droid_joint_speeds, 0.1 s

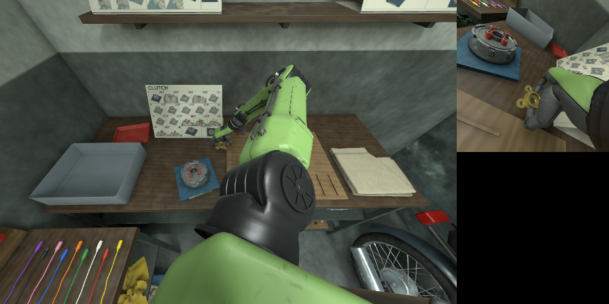R joints -55 91 75 30 73, 335 -550 59, 0 3 -100, 92 39 1, 24, tips 16 20 107, 17 73 108, 7 45 63, -10 43 55. Torso joints 798. Base. Head -66 52. Camera 81 -69 697, 25 -56 -79, -91 -41 0

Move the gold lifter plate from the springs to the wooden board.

[0.01, -0.35, -0.44, 0.15, 0.02, 0.91, 0.000, 0.000, 0.000, 0.000, 0.000, 0.000, 0.000, 0.000, 0.000, 0.000, 0.000, 0.000, 0.000, 0.000, 0.000, 0.00, 0.00, 0.00]
